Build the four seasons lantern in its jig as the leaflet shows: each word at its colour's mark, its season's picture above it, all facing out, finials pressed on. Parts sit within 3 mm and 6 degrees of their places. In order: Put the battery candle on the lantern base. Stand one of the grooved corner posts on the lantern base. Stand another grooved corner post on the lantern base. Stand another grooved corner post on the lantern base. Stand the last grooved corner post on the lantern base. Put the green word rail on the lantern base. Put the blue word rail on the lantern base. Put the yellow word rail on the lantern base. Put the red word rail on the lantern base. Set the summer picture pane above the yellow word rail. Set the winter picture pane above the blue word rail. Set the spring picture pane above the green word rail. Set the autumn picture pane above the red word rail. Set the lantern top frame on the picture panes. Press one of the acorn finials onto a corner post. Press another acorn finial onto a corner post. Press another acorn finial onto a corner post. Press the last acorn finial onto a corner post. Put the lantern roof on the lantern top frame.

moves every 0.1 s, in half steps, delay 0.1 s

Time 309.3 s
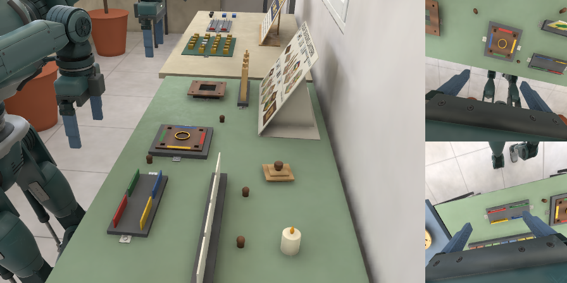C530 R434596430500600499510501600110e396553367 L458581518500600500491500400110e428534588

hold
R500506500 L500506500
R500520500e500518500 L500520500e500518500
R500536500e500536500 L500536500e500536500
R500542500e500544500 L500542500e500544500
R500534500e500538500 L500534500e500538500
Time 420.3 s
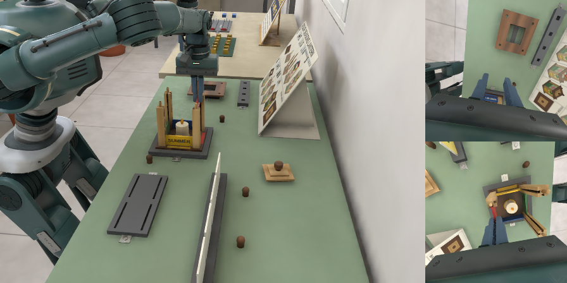C530 R488615510500600498400500509003e462542442 L478600580500600500600500491034e427563633

R500588500
R500588500
R498572500
R500552500
R500534500
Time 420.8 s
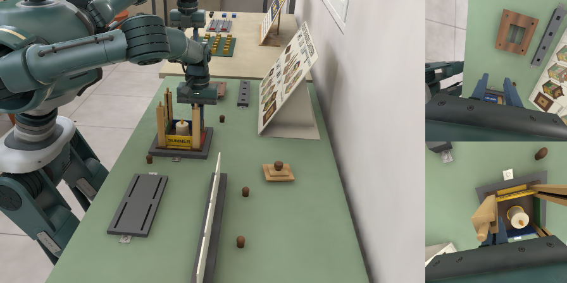C530 R488636510500600498400500510003e465553445 L478600580500600500600500491034e427563633

R500520498
R500508500
hold
hold
R500502500500498500515
hold
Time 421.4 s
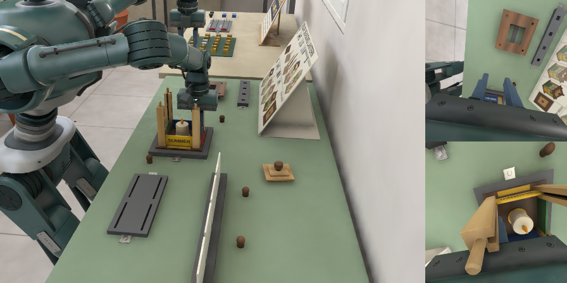C530 R488640510500600498400500509003e466555445 L478600580500600500600500491034e427563633

R500502500
hold
R500494500
R500482500
R500462500
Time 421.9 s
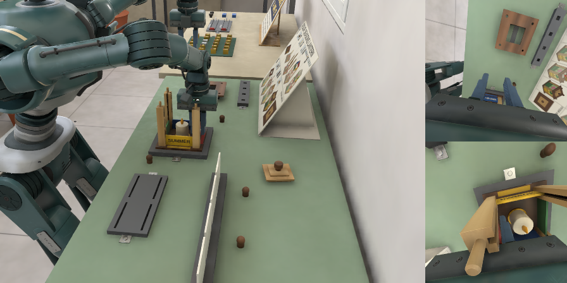C530 R488639510500600498400500509018e466555445 L478600580500600500600500491034e427563633

R502440500
R502420500500502500500
R502402500
R504394491
R506394476
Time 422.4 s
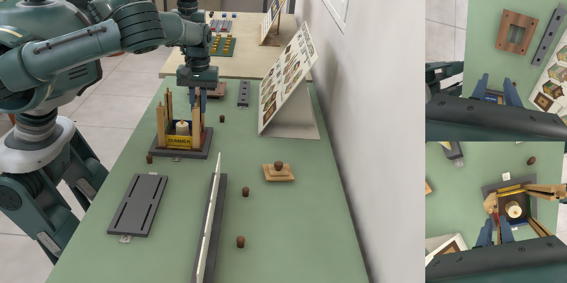C530 R488619509500600498400500509018e463546443 L478600580500600500600500491034e427563633

R511412452
R519440425
R524476405
R526508397
R526530397500500500500
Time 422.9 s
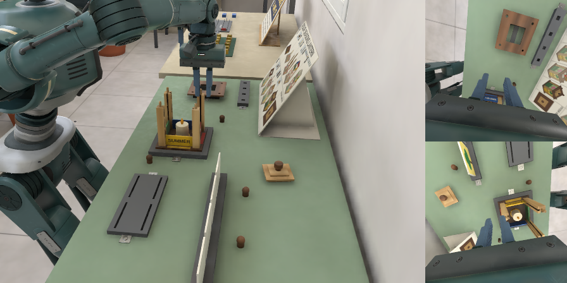C530 R492603491500600499400500509018e458538429 L478600580500600500600500491034e427563633

R525538399502500500500
R525540399
R525542399
R522542406
R521542417
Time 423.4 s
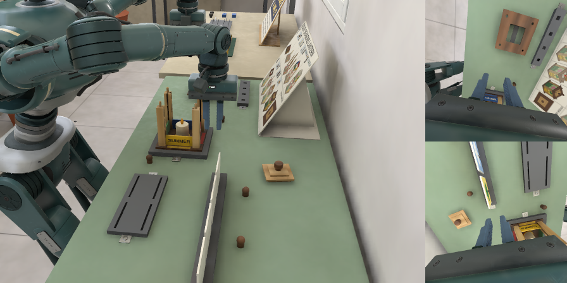C530 R499613464500600500400500509018e452545409 L478600580500600500600500491034e427563633

R516540438
R509538463
R504532484e501508498
R503522495500500500500
R500512498
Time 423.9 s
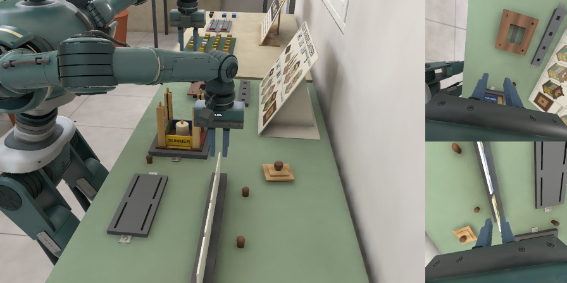C530 R502623453500600500400500509018e450551402 L478600580500600500600500491034e427563633

R500506500
hold
hold
R500500500
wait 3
R499516502
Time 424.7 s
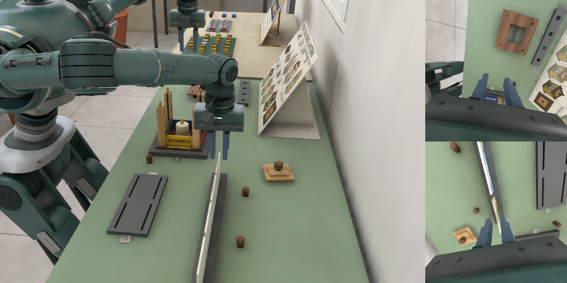C530 R502624453500600500400500509018e450551402 L478600580500600500600500491034e427563633

R497530505
R497538503
R498534500500500500482
R498522500
hold
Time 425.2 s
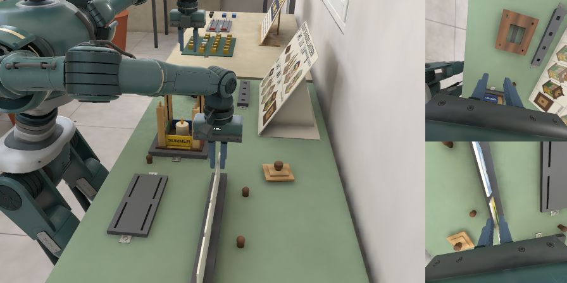C530 R502632453500600500400500510008e451555402 L478600580500600500600500491034e427563633

hold
R500498500
R500488500
R500472502
R499448504500498500500
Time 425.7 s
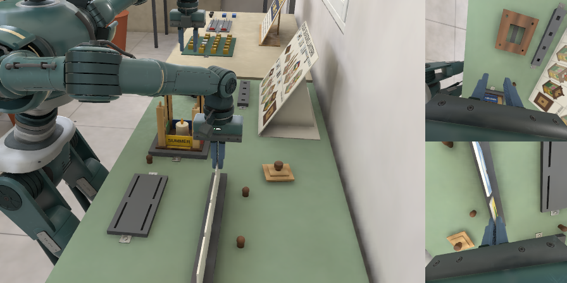C530 R502631453500600500400500510003e451555402 L478600580500600500600500491034e427563633

R494426510500490500500
R481416531500470500500
R468418555500448500500
R459428576500430500500
R453440586500420500500
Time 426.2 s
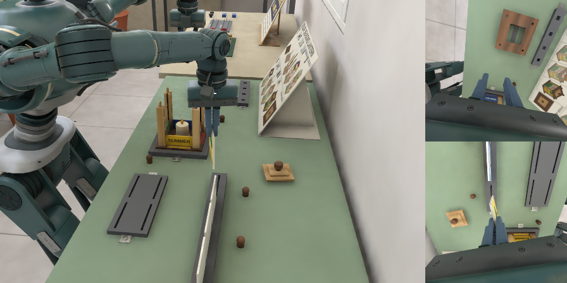C530 R497611462500600500402500481003e450547403 L478600580500600500600500491034e427563633

R450448589500418502500e514472542
R450448589500416502500
R450448589500416500500
R450448589500418500500
R454452581500422500500
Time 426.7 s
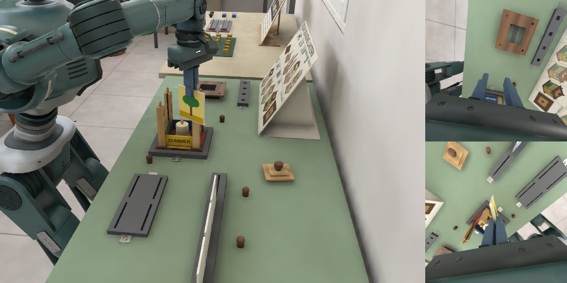C530 R483596485500600499443500418003e453540415 L478600580500600500600500491034e427563633

R460460572500432500500
R468478555502448500500
R479494538502464500500
R490508517500482502500
R497512505
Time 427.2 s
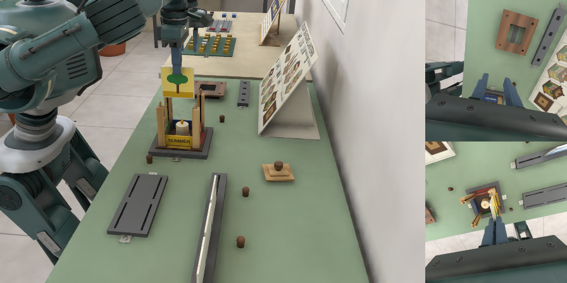C530 R474590500500600500490500400003e457537427 L478600580500600500600500491034e427563633

R500512500500500500500
R500506500
R500502500
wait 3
R500500500
hold
hold
R500510500
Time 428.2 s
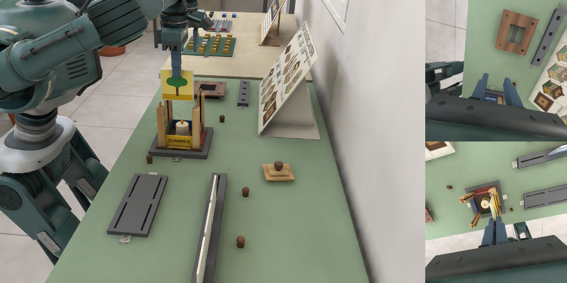C530 R474592501500600499491499400003e457538428 L478600580500600500600500491034e427563633

R500520500
R498520500
R498516500
R500510500
R500506500
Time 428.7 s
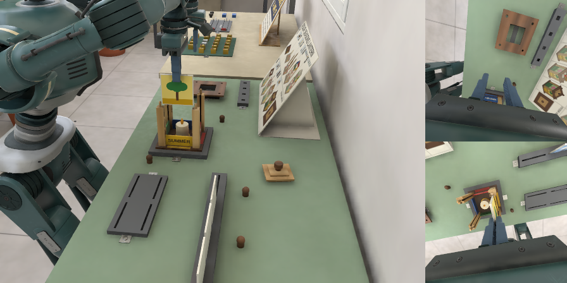C530 R474596501500600499491499400003e458540428 L478600580500600500600500491034e427563633

hold
R500502500
hold
hold
hold
R500504502
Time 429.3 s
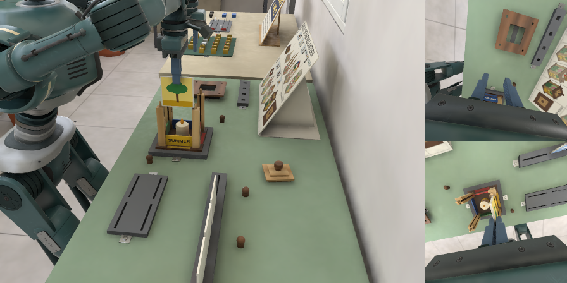C530 R474597501500600499491499400003e458540428 L478600580500600500600500491034e427563633

R500508502
R500510500
R500508500
hold
hold
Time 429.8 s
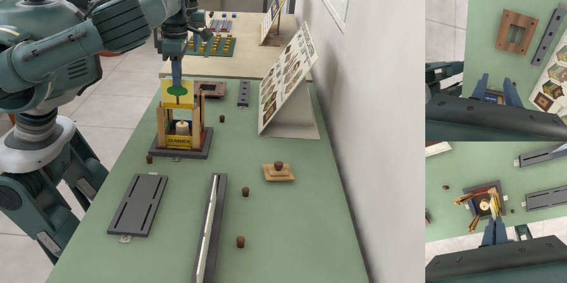C530 R474599501500600499491499400003e459541428 L478600580500600500600500491034e427563633

R500500500
hold
R500502500
R500510500
R500520500
R500540500
R500558500
R500566500
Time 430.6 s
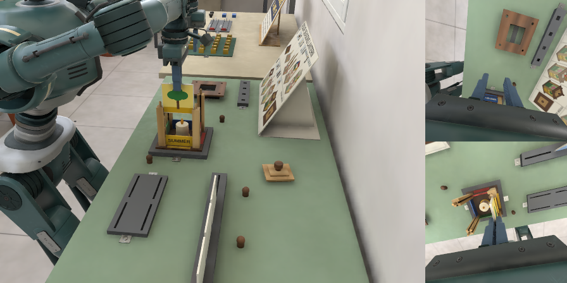C530 R474603501500600499491499400003e460543428 L478600580500600500600500491034e427563633

R500566500
R500550500
R498534500
R500522498e501502504
R500514500
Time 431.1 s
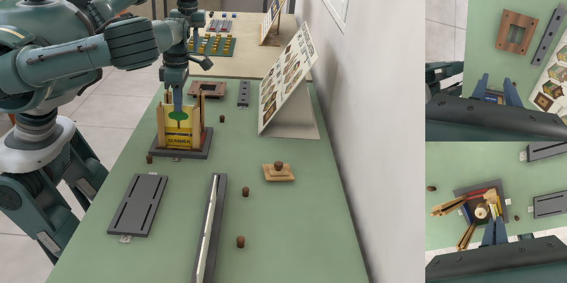C530 R475617501500600499491499400003e462550428 L478600580500600500600500491034e427563633

R500506500
hold
hold
hold
R500502500500500500515
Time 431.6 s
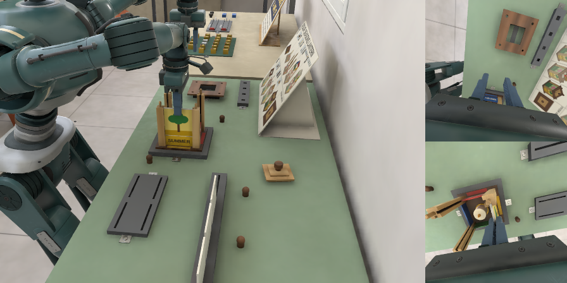C530 R474620501500600499491499400003e462550429 L478600580500600500600500491034e427563633

hold
hold
hold
R500492500
R500482500
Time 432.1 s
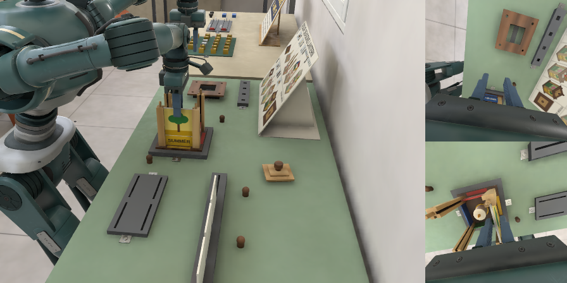C530 R474620501500600499491499400018e462550429 L478600580500600500600500491034e427563633

R503472497500498500500
R506464490500494500500
R510468475500484500500
R515486453500472500500
R522500431500458500500
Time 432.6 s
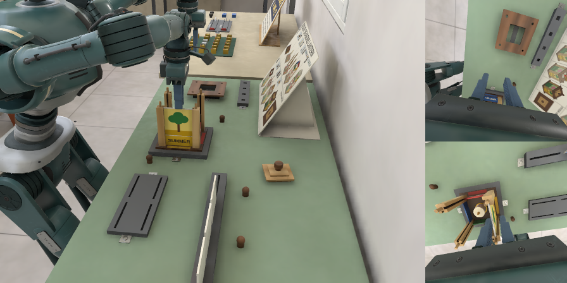C530 R476613497500600499499499400018e461547426 L478600580500600500600500491034e427563633

R528506413500446500500
R532508404500440500500
R535510399500436498500
R536510396500436498500
R534508397500436500500
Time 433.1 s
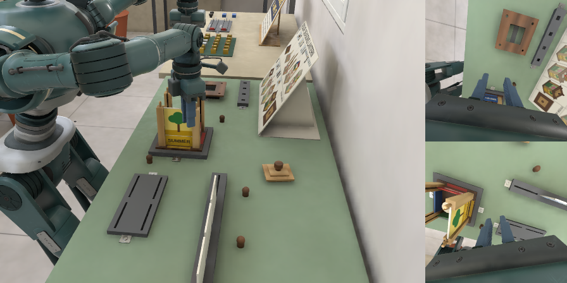C530 R484614472501600500549500413018e454553406 L478600580500600500600500491034e427563633

R535508399498434500500
R537508398498434499500
R535508399498436499500
R534508397500436500500e464510464
R532510405500440500500
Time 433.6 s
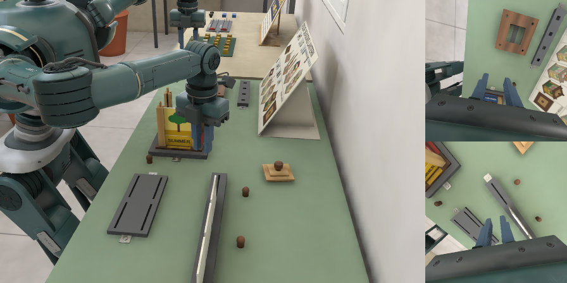C530 R494617445500600500589500455018e443559391 L478600580500600500600500491034e427563633

R527514419498448499500
R520520439498460500500
R512526464500476500500
R504526484500490500500
R501520496
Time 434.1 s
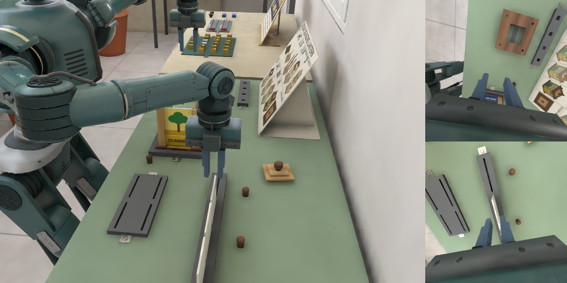C530 R499622429500600501599500490018e438563386 L478600580500600500600500491034e427563634

R502510500
hold
R500502500
R500502500500498500500
hold
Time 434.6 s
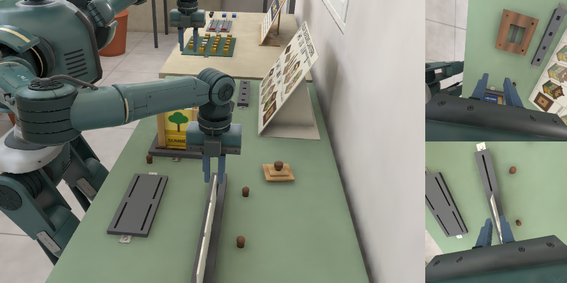C530 R500624428500600500600500490018e438564386 L478600580500600500600500491034e427563634

hold
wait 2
R500508500
R500516500
R498528500
R498534500
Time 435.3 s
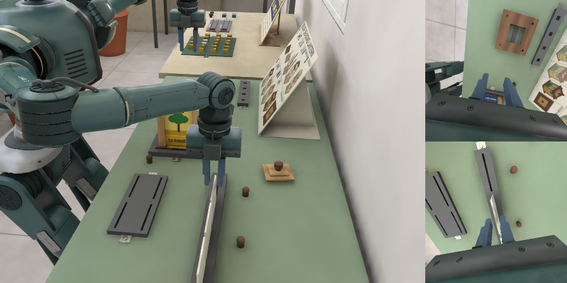C530 R500626428500600500600500491018e438565386 L478600580500600500600500491034e427563634

R498530500
R500522498500502500482
hold
hold
R500500500
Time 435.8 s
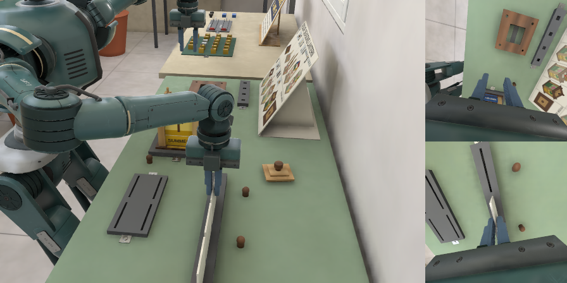C530 R499632428500600500599500490004e438567386 L478600580500600500600500491034e427563633

R500498500
R500488500
R500472500
R500448502
R499424506500502500500
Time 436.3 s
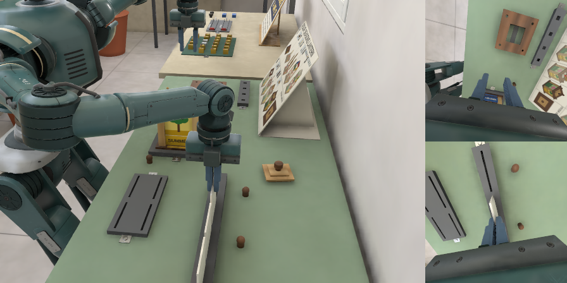C530 R499628428500600500599500490003e438566386 L478600580500600500600500491034e427563633

R497406521500510500500e502460508
R493400539500518500500e508450517
R488408561500528500500
R482424579500536500500
R478444594500542500500
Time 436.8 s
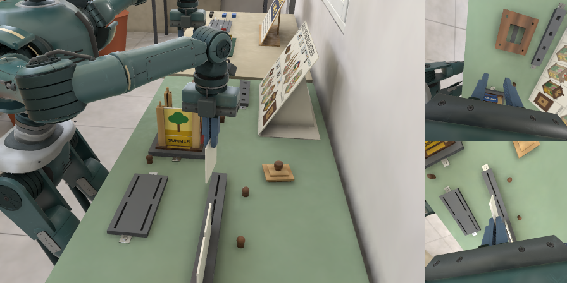C530 R497604438500600500597500474003e439556389 L478600580500600500600500491034e427563633

R476460605500548500500
R475472609500550502500
R476478611500552502500e535464559
R476480611502552500500
R476480611502552500500
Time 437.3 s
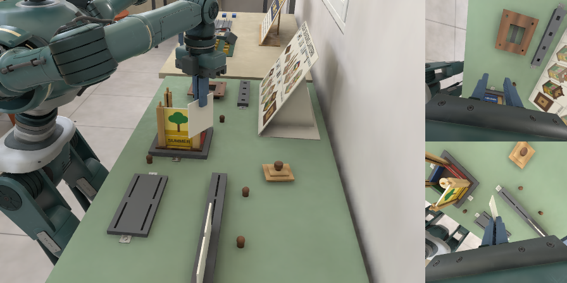C530 R490595466500600499576500435003e449547402 L478600580500600500600500491034e427563633

R476480611502552500500
R476480611500552500500
R474480611500552500500
R474480611500552500500e513464594
R475478609502552500500e505464596
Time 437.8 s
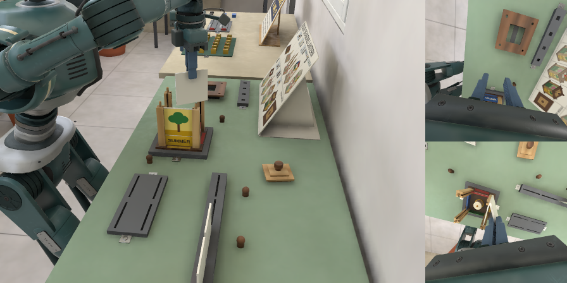C530 R483589496500600499537499407003e456538424 L478600580500600500600500491034e427563633

R477480609502552500500e499470597
R479484600502546500500
R480492585500540500500
R486510559500528500500
R492528535500516500500
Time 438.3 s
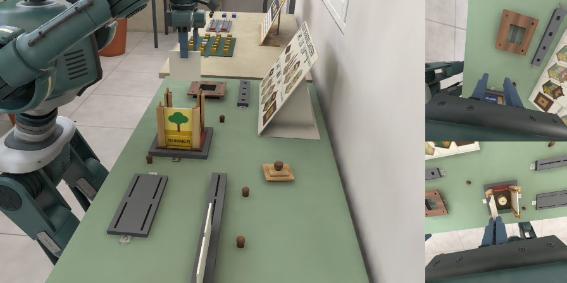C530 R477586522500600499496499400003e456531449 L478600580500600500600500491034e427563633

R498528515502508500500
R499520504
R500512500
hold
R500502500
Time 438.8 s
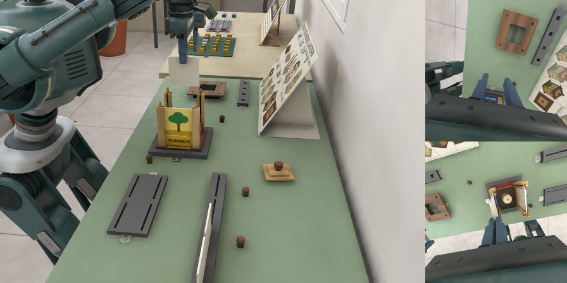C530 R477591526500600500491500400003e457533454 L478600580500600500600500491034e427563633

R500502500
hold
hold
hold
R498510499500498500500
R498518499500496500500
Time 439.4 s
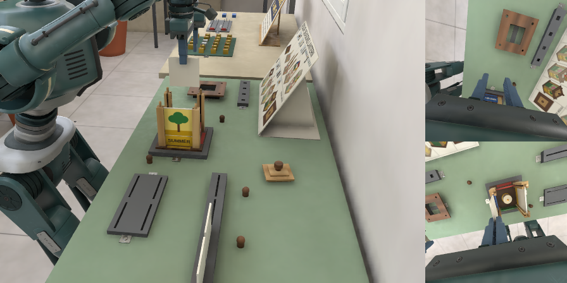C530 R477592526500600500491500400003e457533454 L478600580500600500600500491034e427563633

R498520499
R500516498
R500510500
R500506500
hold
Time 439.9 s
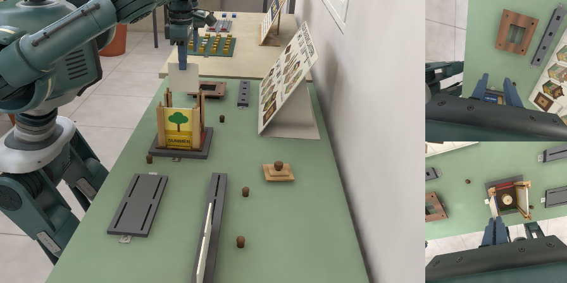C530 R476596525500600500492500400003e458534453 L478600580500600500600500491034e427563633

R500502500
hold
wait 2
R502502501
R502506501
R500510502
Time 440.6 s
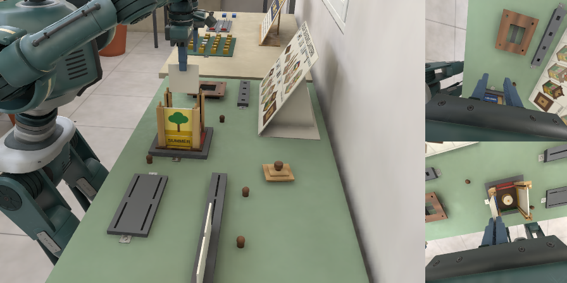C530 R476597526500600500492500400003e458535453 L478600580500600500600500491034e427563633

R500510500
hold
hold
hold
R500508500
R500522500
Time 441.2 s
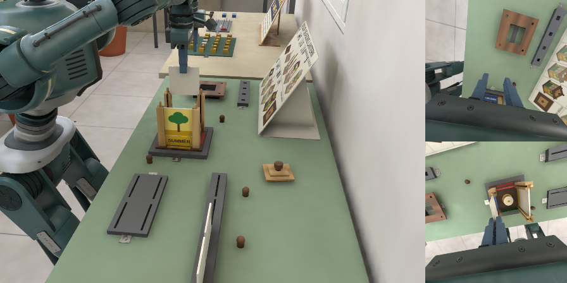C530 R477599526500600500492500400003e458535453 L478600580500600500600500491034e427563633

R500542500
R500558500
R498566500
R498566500
R500550500
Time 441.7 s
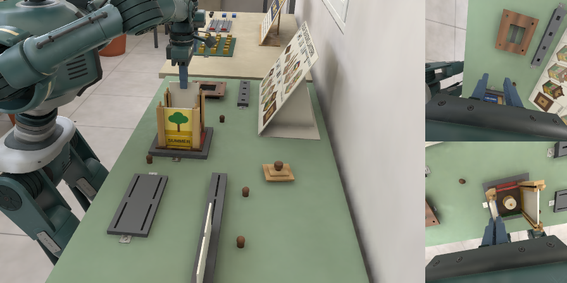C530 R477612526500600500492500400003e461540454 L478600580500600500600500491034e427563633

R500534500
R500522500
R500516500
hold
hold
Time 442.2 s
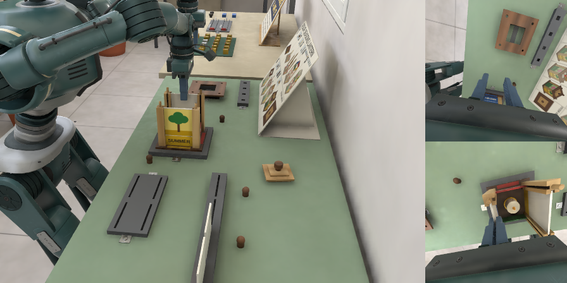C530 R477620526500600500492500400003e462545455 L478600580500600500600500491034e427563633

hold
R500500500500500502515
hold
R500500500500500500500
hold
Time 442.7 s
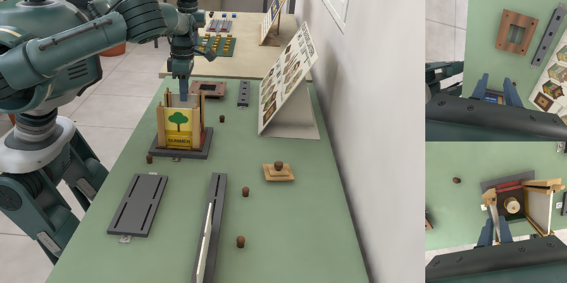C530 R477620526500600500492500400018e463545455 L478600580500600500600500491034e427563633

R500498500
R500488500
R501474498
R502450493500498500500
R504434483500494500500
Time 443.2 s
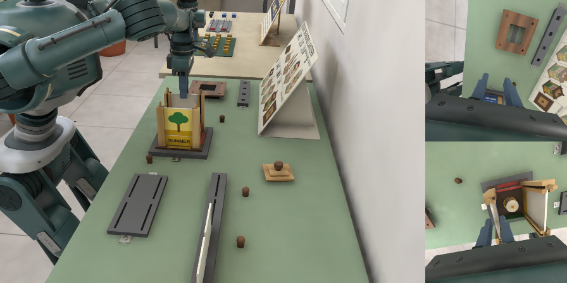C530 R477616525500600500492500400018e462544455 L478600580500600500600500491034e427563633

R507444453500482500500
R511466421500472500500
R516488399500464500500
R519504392500460500500
R518514388498460500500
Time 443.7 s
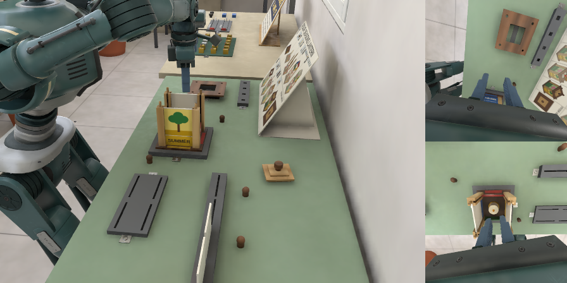C530 R480606507500600500516500401018e460539438 L478600580500600500600500491034e427563633

R517516387498460500500
R517514387500458500500e470516404
R518512388500458500500
R518512388498458500500
R517514387498458500500
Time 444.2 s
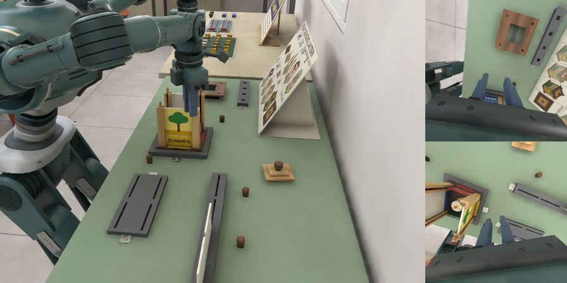C530 R485609477500600500551500414018e454544412 L478600580500600500600500491034e427563633

R519514386500458500500
R517512387500458500500
R517512387498458500500
R518514388498458499500e450520447
R520514388498458499500e452518454
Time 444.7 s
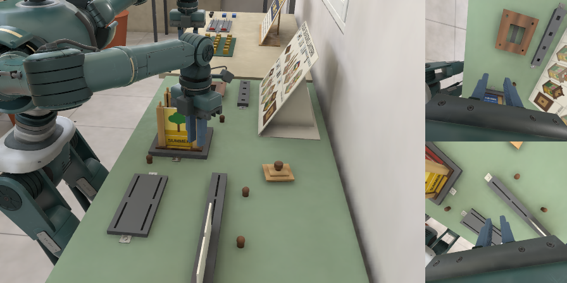C530 R489613449500600500578500437018e441552392 L478600580500600500600500491034e427563633

R519512386498458500500e455518462
R517512387498458500500
R518514388500458500500
R517514395500462500500
R516516407498466500500
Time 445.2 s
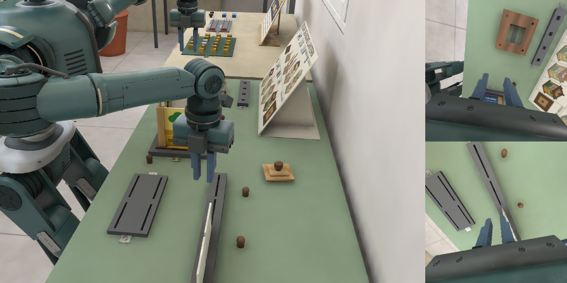C530 R495617416500600501597500474018e430558381 L478600580500600500600500491034e427563633

R510524434498474499500
R506532459498484499500
R503526481500492500500
R501518494
R500510500
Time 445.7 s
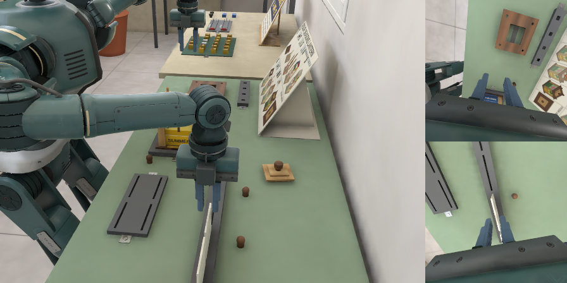C530 R497623403500600500600500491018e426562379 L478600580500600500600500491034e427563633

R500506500
hold
hold
R500500502
hold
hold
